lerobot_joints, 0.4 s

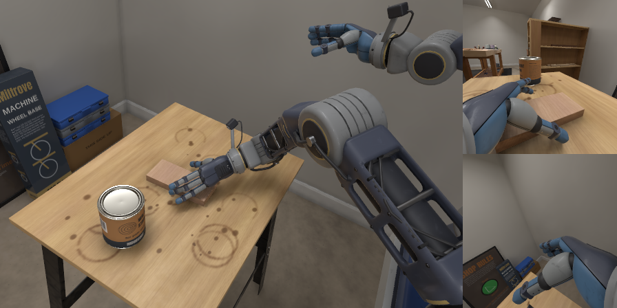R joints 25 -14 4 142 -9 -23 85, 620 -247 375, 88 34 -34, 37 -93 2, 81, tips 13 -10 103, 18 89 104, 3 90 105, -11 90 102. L joints -29 68 16 78 90 -81 22, 794 -85 25, 80 13 -59, 5 -99 -15, 81, tips 19 6 105, 22 -120 83, 3 -107 101, -15 -122 82. Torso joints 495. Camera 489 411 614, 28 -70 -65, -87 -48 14
{"right_j1.pos": 25.1, "right_j2.pos": -13.7, "right_j3.pos": 4.1, "right_j4.pos": 141.8, "right_j5.pos": -9.5, "right_j6.pos": -23.3, "right_j7.pos": 85.4, "right_grip.pos": 100, "right_thumb_x.pos": 12.5, "right_thumb_y.pos": -10.3, "right_thumb_z.pos": 103.3, "right_index_x.pos": 17.8, "right_index_y.pos": 89.0, "right_index_z.pos": 104.3, "right_middle_x.pos": 3.3, "right_middle_y.pos": 89.6, "right_middle_z.pos": 105.3, "right_ring_x.pos": -10.6, "right_ring_y.pos": 89.9, "right_ring_z.pos": 102.2, "left_j1.pos": -28.5, "left_j2.pos": 67.5, "left_j3.pos": 16.2, "left_j4.pos": 77.8, "left_j5.pos": 89.9, "left_j6.pos": -80.6, "left_j7.pos": 21.7, "left_grip.pos": 100, "left_thumb_x.pos": 18.5, "left_thumb_y.pos": 6.1, "left_thumb_z.pos": 104.7, "left_index_x.pos": 22.2, "left_index_y.pos": -119.9, "left_index_z.pos": 82.6, "left_middle_x.pos": 3.3, "left_middle_y.pos": -106.6, "left_middle_z.pos": 101.2, "left_ring_x.pos": -15.1, "left_ring_y.pos": -121.5, "left_ring_z.pos": 82.2, "t1.pos": 494.5}

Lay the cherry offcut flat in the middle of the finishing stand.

{"right_j1.pos": 25.1, "right_j2.pos": -13.7, "right_j3.pos": 4.1, "right_j4.pos": 141.8, "right_j5.pos": -9.5, "right_j6.pos": -23.3, "right_j7.pos": 85.4, "right_grip.pos": 100, "right_thumb_x.pos": 12.5, "right_thumb_y.pos": -10.3, "right_thumb_z.pos": 103.3, "right_index_x.pos": 17.8, "right_index_y.pos": 89.0, "right_index_z.pos": 104.3, "right_middle_x.pos": 3.3, "right_middle_y.pos": 89.6, "right_middle_z.pos": 105.3, "right_ring_x.pos": -10.6, "right_ring_y.pos": 89.9, "right_ring_z.pos": 102.2, "left_j1.pos": -29.4, "left_j2.pos": 56.3, "left_j3.pos": 18.6, "left_j4.pos": 88.9, "left_j5.pos": 93.6, "left_j6.pos": -83.8, "left_j7.pos": 22.5, "left_grip.pos": 100, "left_thumb_x.pos": 19.1, "left_thumb_y.pos": 6.0, "left_thumb_z.pos": 104.9, "left_index_x.pos": 22.6, "left_index_y.pos": -120.8, "left_index_z.pos": 81.8, "left_middle_x.pos": 3.5, "left_middle_y.pos": -106.2, "left_middle_z.pos": 101.1, "left_ring_x.pos": -15.0, "left_ring_y.pos": -120.7, "left_ring_z.pos": 82.1, "t1.pos": 494.6}
